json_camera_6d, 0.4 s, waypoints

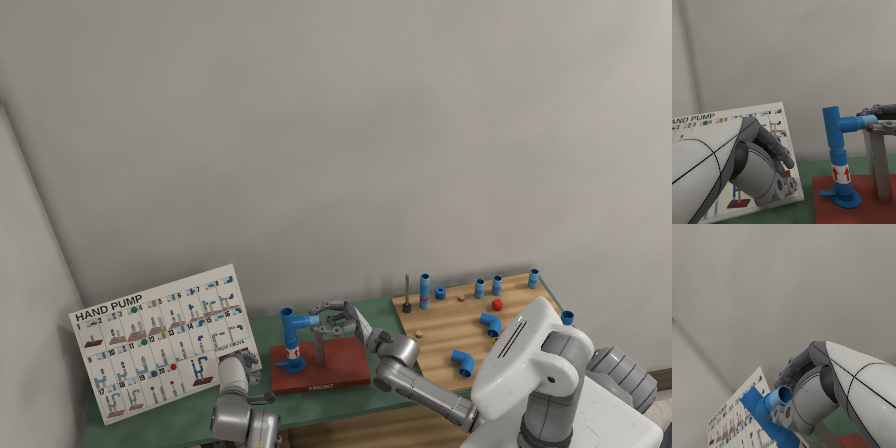R -52 247 1577, -99 10 -5, -11 -77 63, 19, tips 16 32 134, 26 68 135, 8 67 135, -11 46 60. L -202 354 1514, 28 20 94, 48 82 -31, 12, tips 16 -37 134, 26 -64 135, 6 -65 135, -11 -44 71. Base. Camera 1300, -6 -81 -58
{"right": {"position": [-0.052, 0.247, 1.577], "rotation": [-0.025, -0.627, -0.779, -0.105, -0.773, 0.625], "gripper": 0.019, "thumb": [0.016, 0.032, 0.134], "index": [0.026, 0.068, 0.135], "middle": [0.008, 0.067, 0.135], "ring": [-0.011, 0.046, 0.060]}, "left": {"position": [-0.202, 0.354, 1.514], "rotation": [0.833, -0.536, -0.138, 0.476, 0.821, -0.315], "gripper": 0.012, "thumb": [0.016, -0.037, 0.134], "index": [0.026, -0.064, 0.135], "middle": [0.006, -0.065, 0.135], "ring": [-0.011, -0.044, 0.071]}, "base": [0.000, 0.000, 0.000]}

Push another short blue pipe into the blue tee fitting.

{"right": {"position": [-0.054, 0.247, 1.577], "rotation": [-0.028, -0.626, -0.779, -0.103, -0.774, 0.625], "gripper": 0.025, "thumb": [0.015, 0.028, 0.134], "index": [0.026, 0.072, 0.135], "middle": [0.008, 0.071, 0.135], "ring": [-0.011, 0.046, 0.060]}, "left": {"position": [-0.202, 0.354, 1.514], "rotation": [0.833, -0.535, -0.137, 0.476, 0.821, -0.316], "gripper": 0.012, "thumb": [0.016, -0.036, 0.134], "index": [0.026, -0.065, 0.136], "middle": [0.006, -0.065, 0.135], "ring": [-0.011, -0.044, 0.070]}, "base": [0.000, 0.000, 0.000]}
